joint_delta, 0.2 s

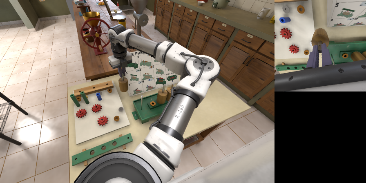R joints 64 102 -88 94 -78 91 21, 756 -145 238, 1 0 -100, 16 -99 0, 9. Torso joints 671. Base. Head -22 49. Camera 243 -29 680, 61 -25 -75, -37 -93 0

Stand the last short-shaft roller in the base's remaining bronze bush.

R592499514568503500460491
